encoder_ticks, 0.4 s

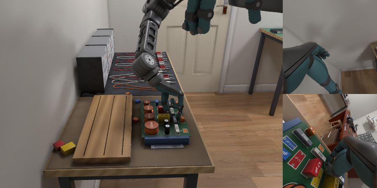R joints 30 51 -76 103 95 -61 -130, 272 -125 41, 13 39 -91, -91 41 4, 6, tips 14 33 123, 16 63 125, 7 44 65, -10 42 57. L joints 49 60 -30 135 58 -100 53, 449 243 459, 0 0 -100, -100 0 0, 96, tips 15 12 123, 21 -106 124, 4 -106 125, -13 -107 122. Torso joints 482. Base. Camera 702 497 514, -38 -81 -45, -90 43 -1
2388,2631,1181,3223,3132,1359,566,6,14,33,123,16,63,125,7,44,65,-10,42,57,2604,2730,1712,3588,2713,906,2655,96,15,12,123,21,-106,124,4,-106,125,-13,-107,122,482,0,0,2048

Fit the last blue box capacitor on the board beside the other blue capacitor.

2402,2687,1207,3284,3159,1341,642,11,16,28,125,15,66,125,7,44,69,-10,41,62,2604,2730,1712,3588,2713,905,2655,96,15,12,123,21,-106,124,4,-106,125,-13,-107,122,482,0,0,2048
